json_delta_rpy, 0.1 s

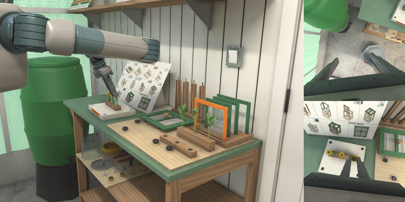R 589 -134 118, 38 -18 -91, -43 -90 0, 21. L 397 420 338, 0 0 -100, 0 -100 0, 128. Base. Camera -484 -1012 456, 83 50 -26, 52 -86 0

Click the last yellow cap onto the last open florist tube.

{"right": {"position": {"x": 0.1, "y": 0.2, "z": -1.9}, "grip": 0.08}}
